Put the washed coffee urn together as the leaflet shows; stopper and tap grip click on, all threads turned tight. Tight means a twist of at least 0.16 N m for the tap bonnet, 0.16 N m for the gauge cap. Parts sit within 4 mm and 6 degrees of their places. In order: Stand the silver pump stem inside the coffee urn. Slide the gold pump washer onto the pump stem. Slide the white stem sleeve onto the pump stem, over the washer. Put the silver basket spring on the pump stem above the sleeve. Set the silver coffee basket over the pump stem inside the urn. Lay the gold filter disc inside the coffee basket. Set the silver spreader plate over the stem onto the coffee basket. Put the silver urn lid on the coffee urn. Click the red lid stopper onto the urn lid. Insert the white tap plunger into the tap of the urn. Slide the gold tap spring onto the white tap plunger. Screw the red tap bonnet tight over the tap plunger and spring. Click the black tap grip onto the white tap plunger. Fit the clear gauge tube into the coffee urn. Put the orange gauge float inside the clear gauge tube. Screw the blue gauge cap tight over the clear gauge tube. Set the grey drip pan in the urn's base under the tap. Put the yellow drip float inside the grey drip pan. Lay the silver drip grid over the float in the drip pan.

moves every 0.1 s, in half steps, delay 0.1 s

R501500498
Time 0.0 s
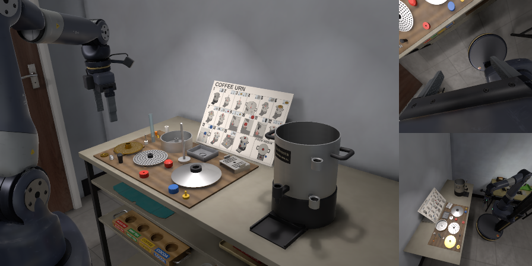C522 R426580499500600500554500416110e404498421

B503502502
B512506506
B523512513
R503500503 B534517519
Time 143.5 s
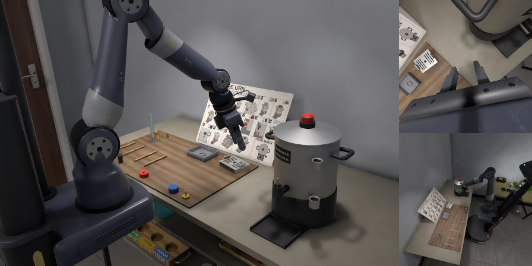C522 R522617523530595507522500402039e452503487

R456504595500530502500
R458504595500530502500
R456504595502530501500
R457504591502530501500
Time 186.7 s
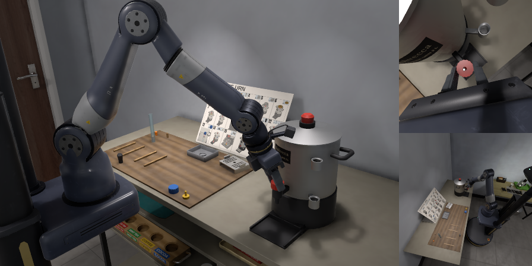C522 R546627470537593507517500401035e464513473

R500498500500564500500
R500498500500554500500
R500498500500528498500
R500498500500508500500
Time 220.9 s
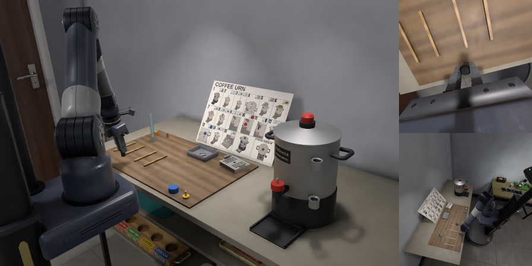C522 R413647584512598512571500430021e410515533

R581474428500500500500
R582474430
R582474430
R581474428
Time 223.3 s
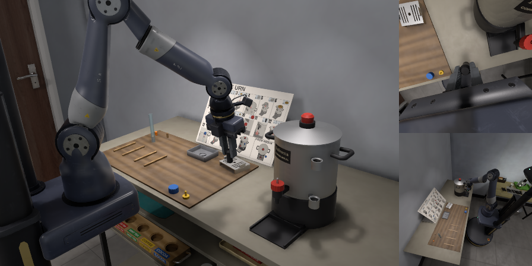C522 R517615497512598514571501429021e446503482

R581476435
R580474433
R577476436
R570480441
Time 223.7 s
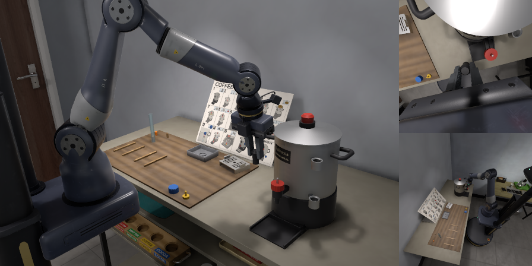C522 R535610482512598513571501429021e456508477

R551494456
R529508474
R512508489
hold
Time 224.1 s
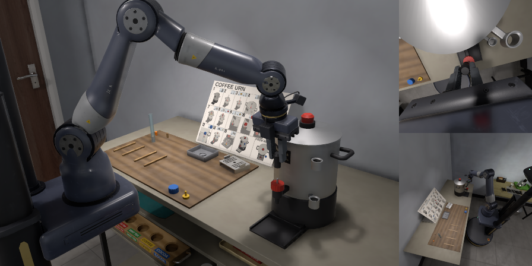C522 R546608472512598513571501429021e464513472

hold
hold
hold
hold
R497498503
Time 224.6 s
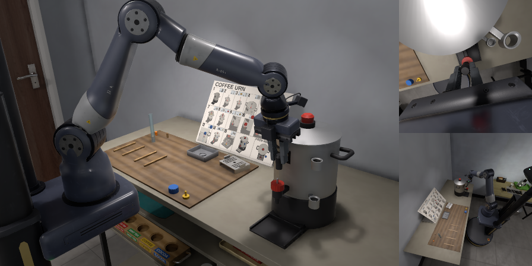C522 R547609472512598513571501429021e464513472

hold
hold
hold
R497518495
R494534491
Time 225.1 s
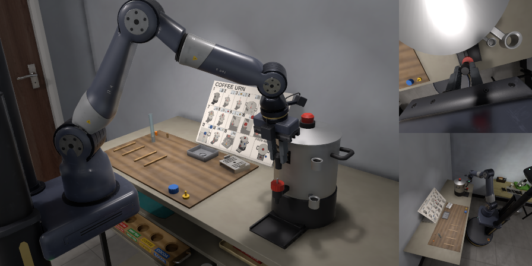C522 R546609472512598513571501429021e465514472

R494534493
R497524497
R498522499
R498522500
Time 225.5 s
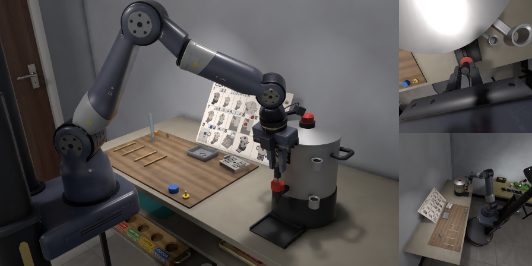C522 R546615471512598513571501429021e466515472

R499522502
R499522502
R498526500
R499532502
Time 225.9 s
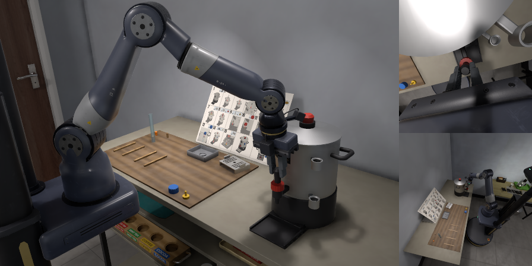C522 R546619471513598513571500429021e468516471

R499534502499500502500
hold
hold
R496522501
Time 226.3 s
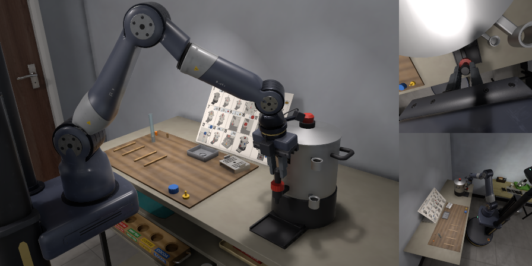C522 R546619471514598513571499429022e468516472

R496512501
R496502501
R496494501
R496492501
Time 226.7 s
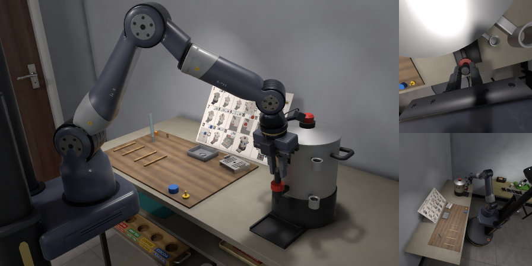C522 R546619471513598513571500429021e468516472

hold
hold
R498496500
R498500500
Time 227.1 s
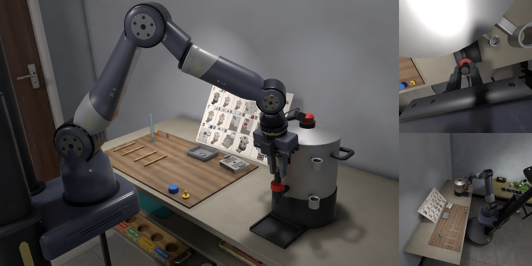C522 R546618471512598512571500429021e468516472

hold
R498500500500500500519
hold
hold
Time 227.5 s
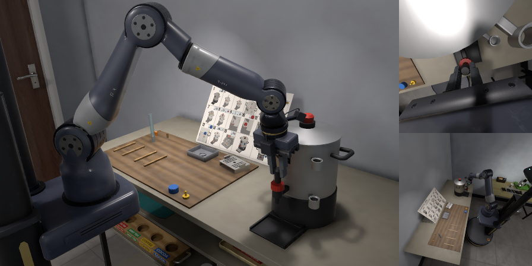C522 R546619471512598512571500429030e468516472

hold
hold
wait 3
R498468499
R496436499
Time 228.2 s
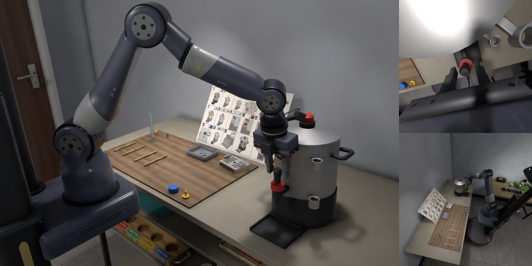C522 R546618471512599512571501429040e467515472

R490418509
R481420525500502500500
R463454552500506500500
R449494577500508500500
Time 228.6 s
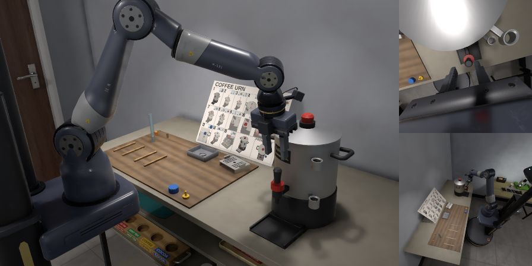C522 R544603473512598512570500429040e460511473

R440510589500508500500
R440512589500506500500
R440512589500506500500
R440512589502508500500
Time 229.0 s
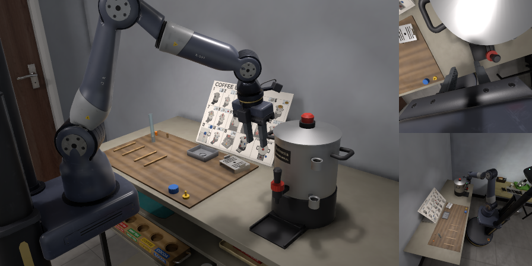C522 R531604494513598511566500424040e448504482

R439510587502508500500
R439510587500506502500
R442512589500506502500
R442512589502508500500
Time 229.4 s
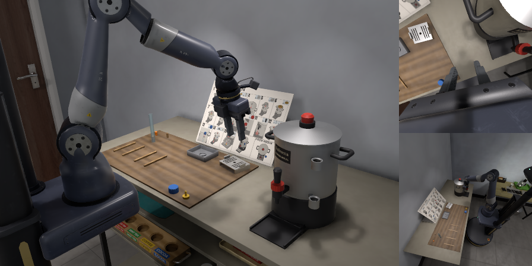C522 R519606511514598511562500421040e443502486

R439512587502508500500
R438512590500506500500
R442510589500506500500
R440512589502508501500
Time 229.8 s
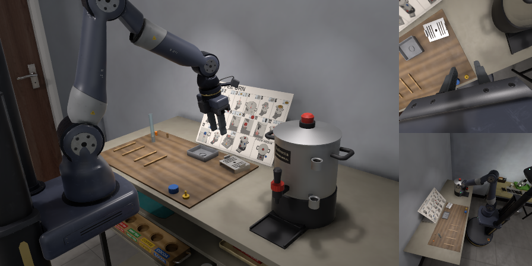C522 R504609533515598509557499418040e437501494

R440512589502508501500
R442512589500508500500
R442512591500508500500
R441512587502506501500
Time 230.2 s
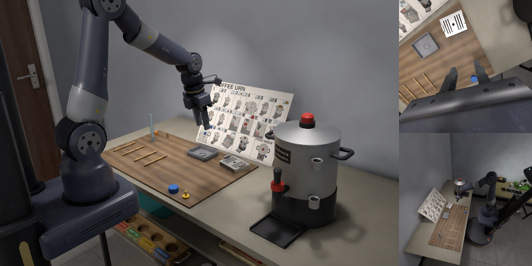C522 R491612553515598508551499414040e435503502

R440512589502506501500
R441510587502508500500
R440512589500508500500
R443512586500506502500
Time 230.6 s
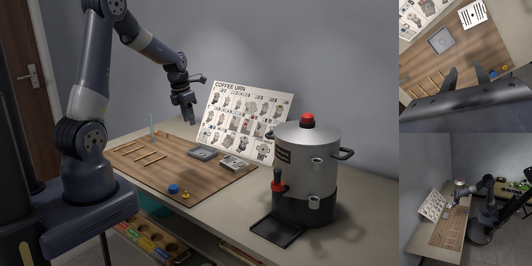C522 R480614570516598508547500412040e433505510

R442512589502506501500
R442512589502508500500
R441512587502508500500
R441512587500506502500
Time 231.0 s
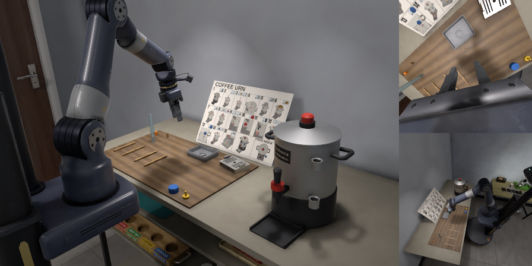C522 R467617590516598507542500409040e431510522

R441510587500506502500
R440512589502508500500
R443512586502508500500
R442512589502506500500
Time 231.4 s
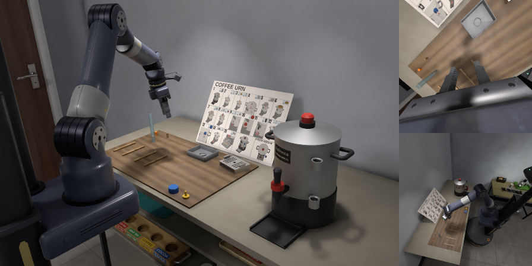C522 R452620612517598506536500407040e425521539

R442510589502506500500
R441510587500508500500
R444510584500508502500
R449510577502506501500
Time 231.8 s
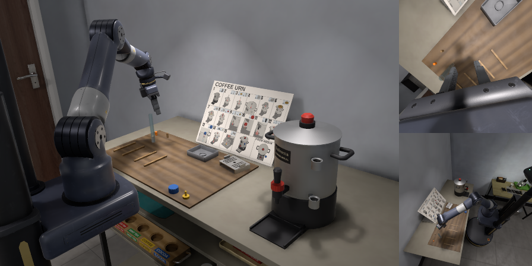C522 R439623631517598505531499405040e420535552

R459508560502504500500
R469506543502504500500
R483500523
R495498505
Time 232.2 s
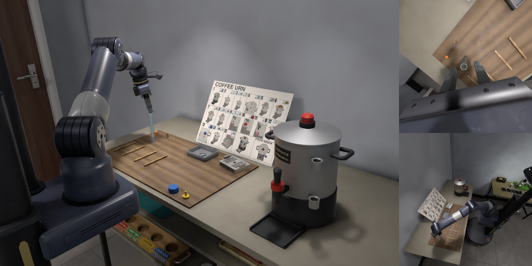C522 R431625643517598505528500404040e417545559

hold
hold
hold
hold
R501496496
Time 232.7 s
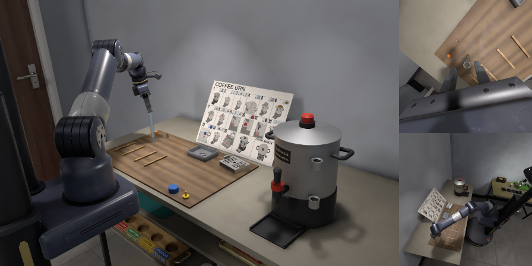C522 R431625644517598505528500404040e416546559

R503496495
hold
hold
hold
R501516496
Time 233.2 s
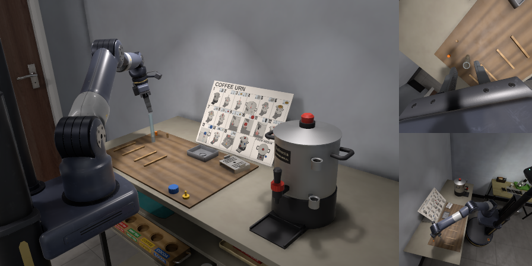C522 R431625644517598505528500404040e416546559

R501534494
R501538496
R501526498
R501512496
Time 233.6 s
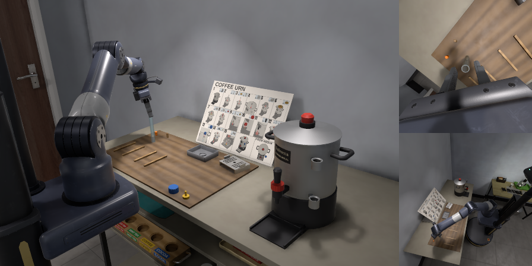C522 R431631643517598505528500404040e417547560

R499502496
hold
R500498498500500500495
hold
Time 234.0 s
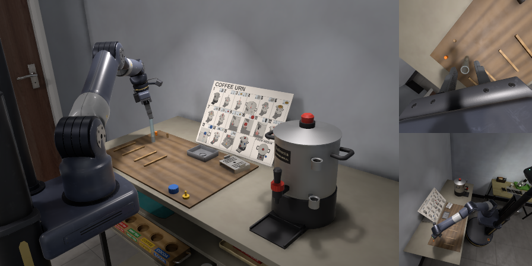C522 R431633643517598505528500404036e417548560

R501496498500500500495
hold
R500498498500500500495
hold
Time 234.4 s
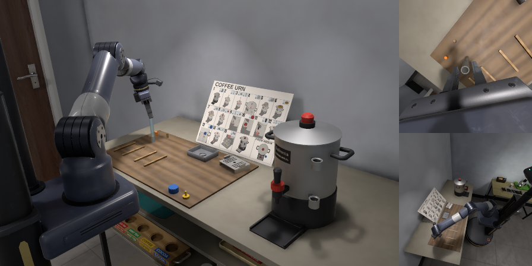C522 R431632643517598505528500404026e417548560

R499498496500500500495
hold
R501498498500500500495
hold
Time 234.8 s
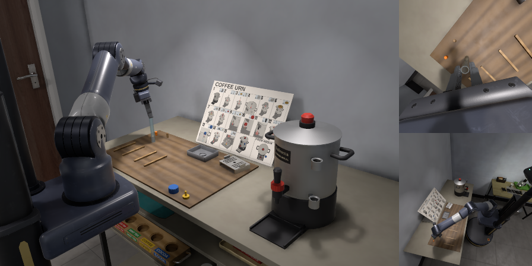C522 R431632643517598505528500404018e417548560

R500498498500500500495
hold
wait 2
R501468496500500500505
R501434496
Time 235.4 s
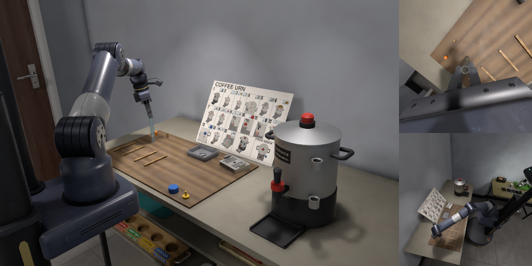C522 R431632643517598504528499404017e417548560

R504408491
R511406477
R528428446
R541458418
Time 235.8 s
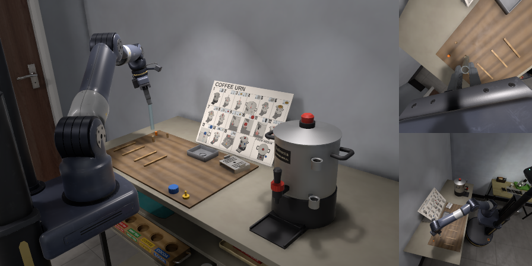C522 R434613638517598505528500404017e418536553

R549472406
R548474404
R550476403500500500500
R548476404
